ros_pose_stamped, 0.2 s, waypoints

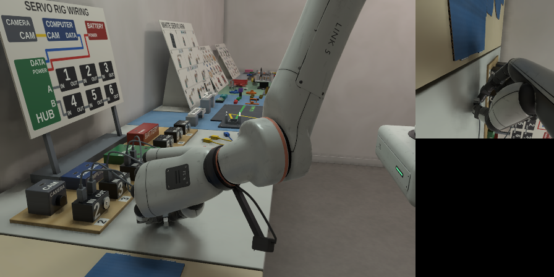R 605 214 24, 29 -73 -62, 93 37 0, 0, tips 29 53 175, 31 82 177, 8 53 98, -14 52 85, -30 52 79. Base. Camera 396 795 344, 21 -94 -28, -98 -22 1
pose: {position: {x: 0.6047, y: 0.2138, z: 0.0242}, orientation: {x: 0.505, y: 0.745, z: -0.245, w: 0.362}}
gripper: {position: 0.0000}
thumb: {thumb_x: 0.0292, thumb_y: 0.0532, thumb_z: 0.1747}
index: {index_x: 0.0307, index_y: 0.0820, index_z: 0.1769}
middle: {middle_x: 0.0079, middle_y: 0.0525, middle_z: 0.0978}
ring: {ring_x: -0.0139, ring_y: 0.0522, ring_z: 0.0850}
little: {little_x: -0.0299, little_y: 0.0522, little_z: 0.0795}
base: {forward: 0.0000, left: 0.0000, turn_left: 0.000}

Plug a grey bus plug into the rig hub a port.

pose: {position: {x: 0.6007, y: 0.2132, z: 0.0341}, orientation: {x: 0.496, y: 0.749, z: -0.245, w: 0.364}}
thumb: {thumb_x: 0.0322, thumb_y: 0.0592, thumb_z: 0.1727}
index: {index_x: 0.0306, index_y: 0.0752, index_z: 0.1742}
middle: {middle_x: 0.0079, middle_y: 0.0526, middle_z: 0.0977}
ring: {ring_x: -0.0140, ring_y: 0.0515, ring_z: 0.0857}
little: {little_x: -0.0291, little_y: 0.0523, little_z: 0.0794}
base: {forward: 0.0000, left: 0.0001, turn_left: 0.000}
